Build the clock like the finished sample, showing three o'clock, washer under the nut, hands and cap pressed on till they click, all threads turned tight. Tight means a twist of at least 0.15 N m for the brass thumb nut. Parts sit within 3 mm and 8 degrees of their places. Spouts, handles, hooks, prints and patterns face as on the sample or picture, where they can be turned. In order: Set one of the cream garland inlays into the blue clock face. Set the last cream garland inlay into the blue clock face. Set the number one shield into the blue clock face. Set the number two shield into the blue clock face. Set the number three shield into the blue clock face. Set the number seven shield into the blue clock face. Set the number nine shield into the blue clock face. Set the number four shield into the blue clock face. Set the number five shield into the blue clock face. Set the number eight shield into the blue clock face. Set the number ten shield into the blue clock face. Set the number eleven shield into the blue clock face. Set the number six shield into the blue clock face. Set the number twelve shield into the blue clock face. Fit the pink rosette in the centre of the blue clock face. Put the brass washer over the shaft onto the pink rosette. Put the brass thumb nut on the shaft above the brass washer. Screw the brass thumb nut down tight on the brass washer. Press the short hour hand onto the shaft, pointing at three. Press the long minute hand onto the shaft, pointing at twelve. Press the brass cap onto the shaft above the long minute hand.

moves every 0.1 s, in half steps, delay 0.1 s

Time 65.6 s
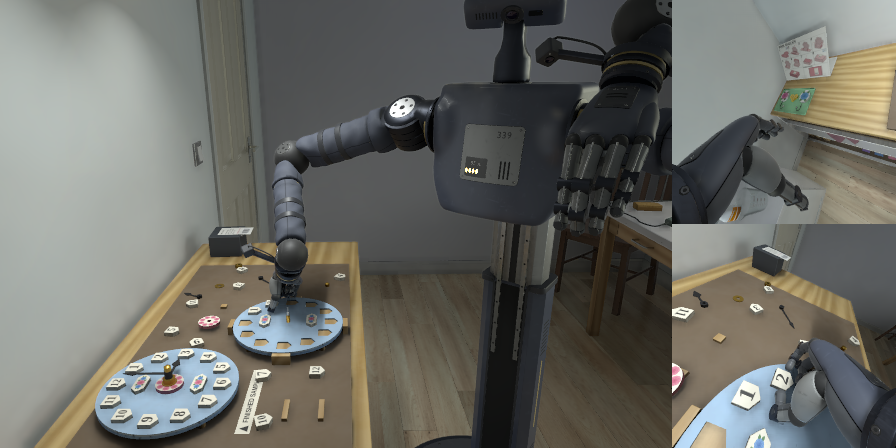C518 R456646524470596501503500600020t517522607i517570608m506545563r490543556l478542551e469557562 L569540376500600500566500575096t515512623i521394624m504394625r488393622l472396602e655531381

hold
hold
hold
hold
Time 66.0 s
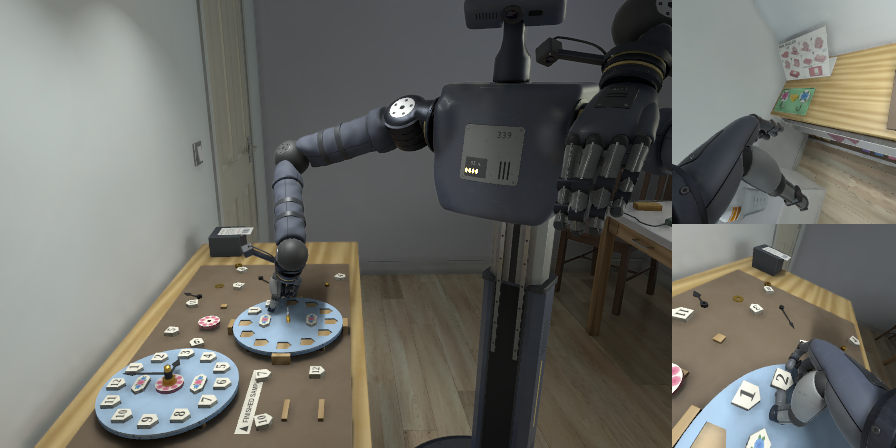C518 R456646524470596501503500600021t517522607i517570608m506545563r490543556l478542551e469557562 L569540376500600500566500575096t515512623i521394624m504394625r487393622l472396602e655531381

hold
Rt499498501
hold
hold
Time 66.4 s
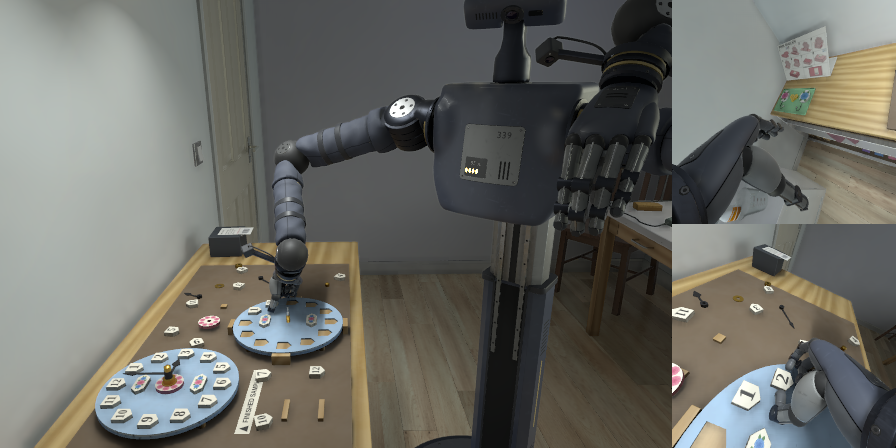C518 R456646524470596501503500600021t517522607i517570608m506545563r490543556l478542551e469557562 L569540376500600500566500575096t515512623i521394624m504394625r488393622l472396602e655531381

hold
hold
hold
hold
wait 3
